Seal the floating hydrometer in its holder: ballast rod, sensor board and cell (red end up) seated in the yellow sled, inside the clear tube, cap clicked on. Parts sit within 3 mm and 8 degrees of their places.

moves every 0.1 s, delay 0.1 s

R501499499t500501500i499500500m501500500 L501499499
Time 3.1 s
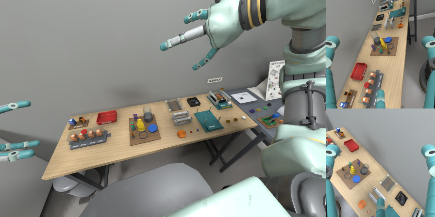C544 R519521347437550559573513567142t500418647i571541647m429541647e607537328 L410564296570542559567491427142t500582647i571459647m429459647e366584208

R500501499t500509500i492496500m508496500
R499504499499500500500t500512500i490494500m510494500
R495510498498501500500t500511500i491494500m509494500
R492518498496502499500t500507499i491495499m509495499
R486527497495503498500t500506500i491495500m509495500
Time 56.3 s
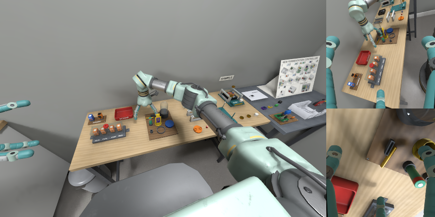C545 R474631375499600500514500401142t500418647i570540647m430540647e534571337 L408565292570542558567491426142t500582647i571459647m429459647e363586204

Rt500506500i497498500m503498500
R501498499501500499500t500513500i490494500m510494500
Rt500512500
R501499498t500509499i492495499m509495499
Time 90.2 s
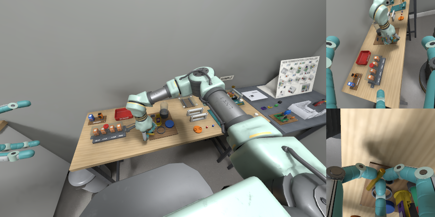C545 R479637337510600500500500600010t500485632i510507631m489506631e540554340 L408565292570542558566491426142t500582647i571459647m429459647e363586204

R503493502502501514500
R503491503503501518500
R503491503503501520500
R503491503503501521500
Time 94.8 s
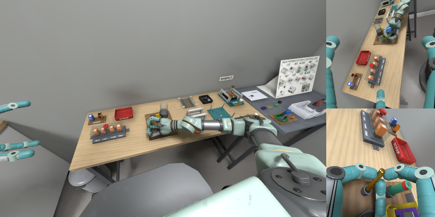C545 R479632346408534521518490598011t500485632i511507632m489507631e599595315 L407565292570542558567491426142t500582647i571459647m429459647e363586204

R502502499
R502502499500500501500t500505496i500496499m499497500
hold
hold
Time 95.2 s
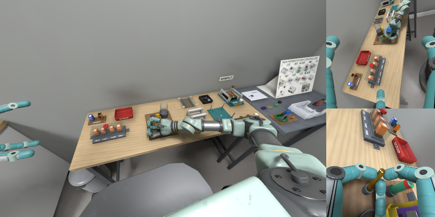C545 R479633346408533521518490598011t500485632i511507632m489507631e599595315 L407565292570542558567491426142t500582647i571459647m429459647e363586204

hold
Rt500504498i500497499m500498500
Rt500501499i500499500m500499500
Rt500499500i501500500m499500500
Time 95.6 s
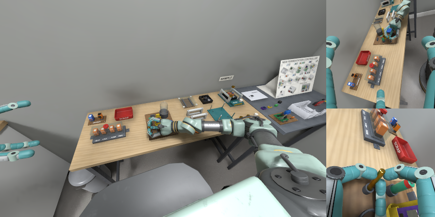C545 R479633346408533521518490598011t500485632i510507632m489507631e599595315 L407565292570542558567491426142t500582647i571459647m429459647e363586204

Rt500498500i502501500m498501500
Rt500497500i503502500m496502500
hold
Ri502501500m498501500
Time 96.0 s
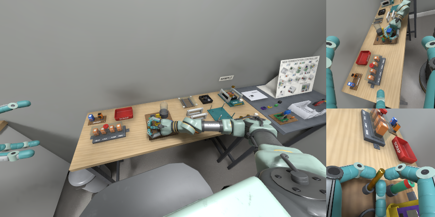C545 R479633346408533521518490598016t500482632i513508632m487508631e599595315 L407565292570542558567491426142t500582647i571459647m429459647e363586204

Ri502501501
Rm499500501
Ri502500500
Ri501500500
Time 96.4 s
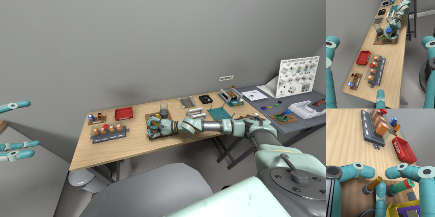C545 R479633346408533521518490598020t500481632i515509632m485509632e599595315 L407565292570542558567491426142t500582647i571459647m429459647e363586204

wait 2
R501497500
R501495500
R502491501
R502487502i501500500
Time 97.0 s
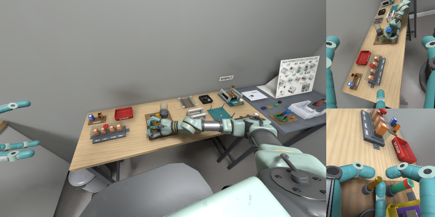C545 R479632346408533521518490598020t500481632i515509632m485509632e599595315 L407565292570542558567491426142t500582647i571459647m429459647e363586204

R502484503499500500500
R502482503499500499500e502490505
R502482502498500497500m499501501e501487507
R503483501497501494500e500484509
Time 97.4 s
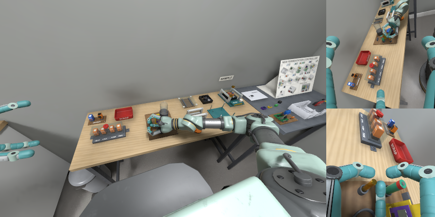C545 R480627347408534521518491598020t500481632i516509632m485509632e600591316 L407565292570542558567491426142t500582647i571459647m429459647e363586204

R503485500494502490500
R502488498492502487500
R502489497489503485500
R502490497488505483500
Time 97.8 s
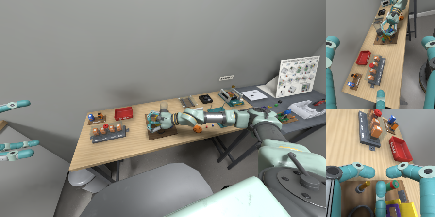C545 R480623347413545519519495598021t500481632i516509632m484510633e599583321 L407565292570542558566491426142t500582647i571459647m429459647e362586204

R502490497487507483500
R502490497487508483500
R502491496486510483500
R503491496486511484500
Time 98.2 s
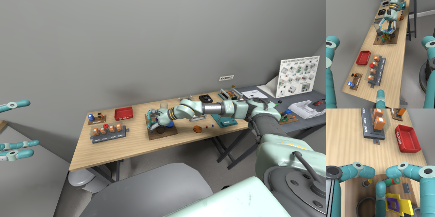C545 R481620347425564518527506596021t500481632i516509632m484510633e594576327 L407565292570542558567491426142t500582647i571459647m429459647e362586204

R502492496486513485500
R502493497487514486500
R502493497488516487500
R502494497488518488500
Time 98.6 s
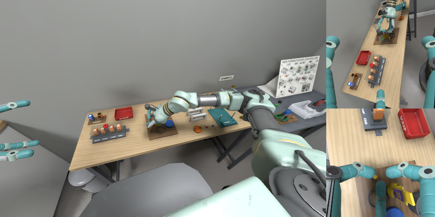C545 R482619345440578516543515589021t500481632i516509632m484510633e587569332 L407565292570542558567491426142t500582647i571459647m429459647e363586204

R503494497489520489500
R502495497489522489500
R502495497490524490500
R502496497491525491500
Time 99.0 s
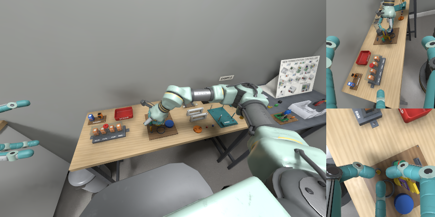C545 R483617345455588517565519574021t500481632i516509632m484510633e579565335 L407565292570542558567491426142t500582647i571459647m429459647e363586204

R503497497492526493500
R503497496493526494500t500500501
R503497497495524496500
R502498497496521497500
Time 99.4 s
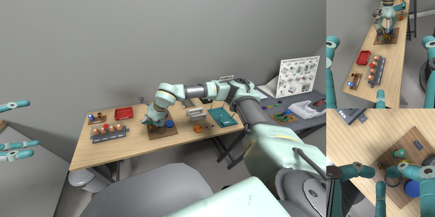C545 R484617344468593520585519549021t500481633i516509632m484510633e573562338 L407565292570542558567491426142t500582647i571459647m429459647e363586204

R502499498498516498500
R501499498499511499500
R501499499500506499500
hold
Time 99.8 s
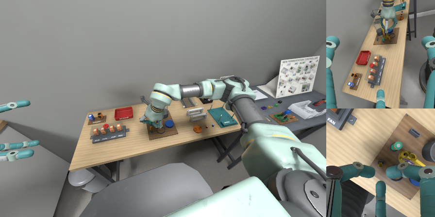C545 R484617344474594523593518532021t500481633i516509632m484510633e570562338 L407565292570542558566491426142t500582647i571459647m429459647e363586204

hold
hold
Rt500497502i503502503m497501502
Rt500484511i514508512m486508511
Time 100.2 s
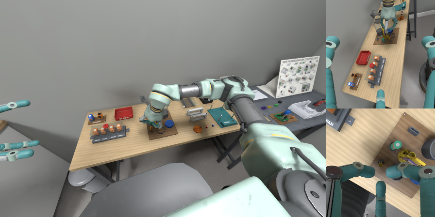C545 R484617343475594523593517531023t500481633i517510633m483510633e569562338 L407565292570542558566491426142t500582647i571459647m429459647e363586204

Rt500464516i534519517m467519517
Rt500449511i546527511m454527511
Rt500456502i540523502m460523502
Rt500473497
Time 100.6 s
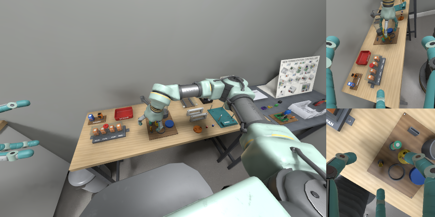C545 R484617343475594523593517531125t500429649i561535649m439535649e569562338 L407565292570542558567491426142t500582647i571459647m429459647e363586204

hold
Rt500496499
hold
Rt500512500i493496500m507496500
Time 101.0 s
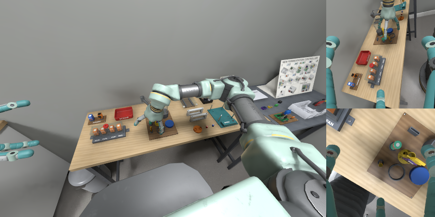C545 R484617343475594523593517531142t500418646i570541647m430541647e569562338 L407565292570542558567491426142t500582647i571459647m429459647e363586204

Rt500513500i490494500m510494500
Rt500511500i491495500m509494500
Rt500507499i492495499m509495499
Rt500505500i491495500m509495500
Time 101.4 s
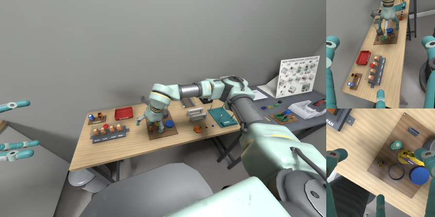C545 R484617343475594523593517531119t500433647i559534647m442534647e569562338 L407565292570542558566491426142t500582647i571459647m429459647e363586204

Rt500505500i491495500m510495500
Rt500506500i490495500m510494500
Rt500507500i491495500m510494500
Rt500508500i491495500m510494500
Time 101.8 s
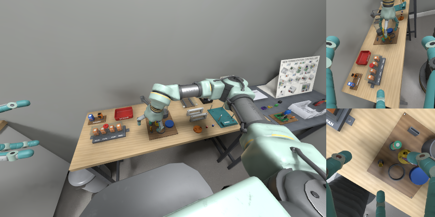C545 R484617343475594523593517531096t500440647i547527647m454527647e569562338 L407565292570542558567491426142t500582647i571459647m429459647e363586204

Rt500508500i490494500m510494500
Rt500508500i490494500m510494500
Rt500508500i490494500m510494500
Rt500508500i489494500m511494500
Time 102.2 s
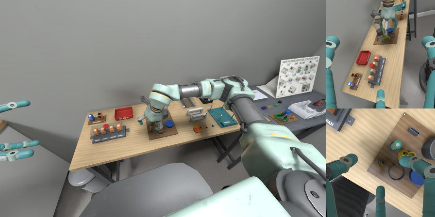C545 R484617343475594523593517531071t500451647i536521647m466520647e569562338 L407565292570542558566491426142t500582647i571459647m429459647e363586204

Rt500512500i490494500m506497500
Rt500512500i495497500m505497500
Rt500512500i496498500m503498500
Rt500503499i494496498m506496498
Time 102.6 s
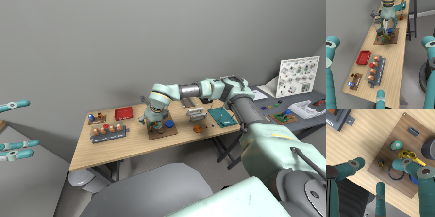C545 R484617343475594523593517531049t500465647i527516647m473516647e569562338 L407565292570542558567491426142t500582647i571459647m429459647e363586204

Rt500513496i481489492m519489492
Rt500503499i497498499m503499499
Rt500512497i490494496m511494496
Rt500498502i510506504m490506504
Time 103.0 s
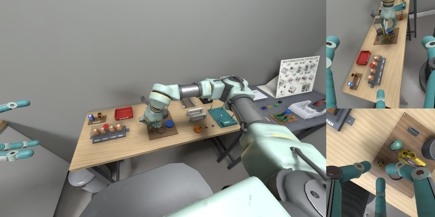C545 R484617343475594523593517531029t500472645i517510644m483510643e569562338 L407565292570542558566491426142t500582647i571459647m429459647e363586204

Rm491505503
hold
hold
hold
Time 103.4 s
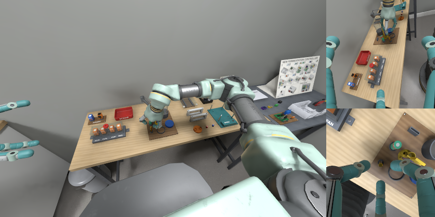C545 R484617343475594523593517531042t500471646i525515647m475515646e569562338 L407565292570542558567491426142t500582647i571459647m429459647e363586204

R502500499
R502502499
R502504499
R501505499
R501506499
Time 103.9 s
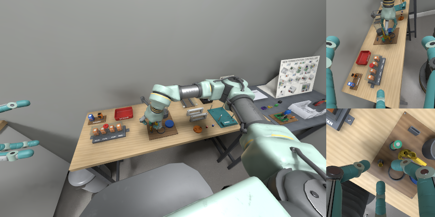C545 R485618343475594523593517531043t500471646i526515647m475515646e569563338 L407565292570542558567491426142t500582647i571459647m429459647e363586204

R501507499
R501508499
R502508499
R502508499
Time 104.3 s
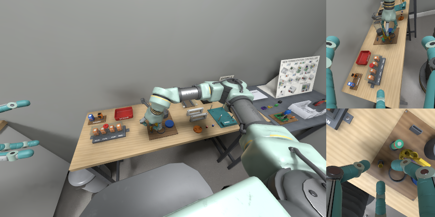C545 R484621343475594523593517531043t500471646i526515647m475515646e569564338 L407565292570542558567491426142t500582647i571459647m429459647e363586204

R502508499
R501508499
R501507499
R501505499
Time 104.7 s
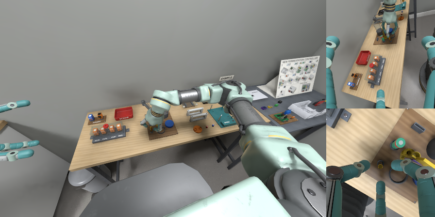C545 R485624343475594523593517531043t500471646i526515647m475515646e569566338 L407565292570542558567491426142t500582647i571459647m429459647e363586204

R501503499
R501502499
hold
hold
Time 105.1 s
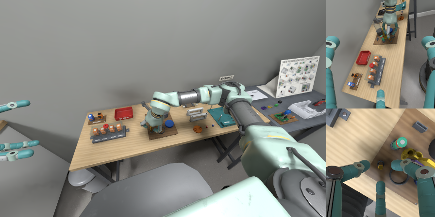C545 R485625343475594523593517531043t500471646i526515647m475515646e569567338 L407565292570542558567491426142t500582647i571459647m429459647e363586204

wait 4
R502499500
hold
hold
R502501499
R502503499
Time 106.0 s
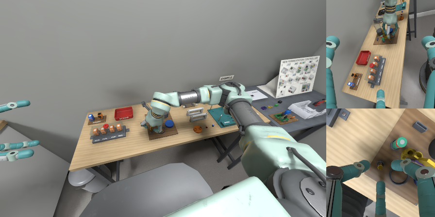C545 R485626343475594523593517531043t500471646i526515647m475515646e570567338 L407565292570542558567491426142t500582647i571459647m429459647e363586204

R502508499
R501511499
R501512499
R501509499
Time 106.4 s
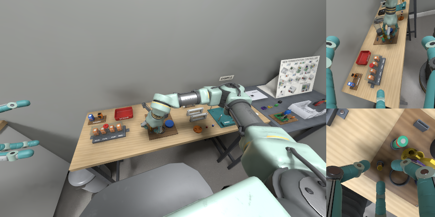C545 R485628343475594523593517531043t500471646i526515647m475515646e570570337 L407565292570542558567491426142t500582647i571459647m429459647e363586204

hold
hold
hold
hold
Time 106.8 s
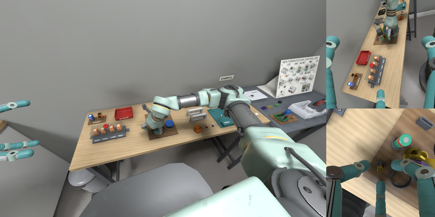C545 R485630343475594523593517531043t500471646i526515647m475515646e570570337 L407565292570542558567491426142t500582647i571459647m429459647e363586204

Rt500514501i491495501
hold
Rt500515499i490494500
Rt500507499i490494499
hold
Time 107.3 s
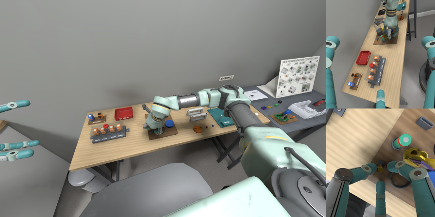C545 R485630343475594523593517531025t500486647i516509648m475515646e570571337 L407565292570542558567491426142t500582647i571459647m429459647e363586204

Rt500501500
Rt500502500i496497498
Rt500503500i494496497
Rt500504499i493495496
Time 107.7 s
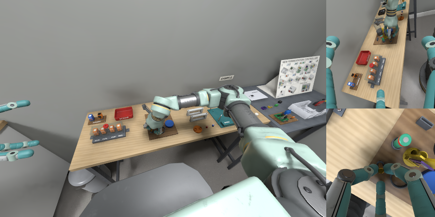C545 R485630343475594523593517531021t500487647i512507647m475515646e570570337 L407565292570542558567491426142t500582647i571459647m429459647e363586204

Ri492495495
Rt500505497i492494495
Ri493493495
hold
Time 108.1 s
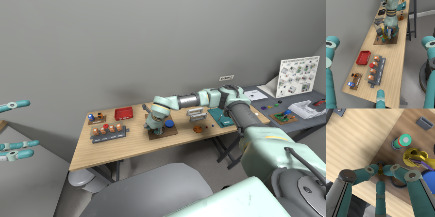C545 R485630343475594523593517531019t500488647i509507646m475515646e570571337 L407565292570542558567491426142t500582647i571459647m429459647e363586204

hold
R501494499
R501486499
R502472501500501500500
R503459504500504500500
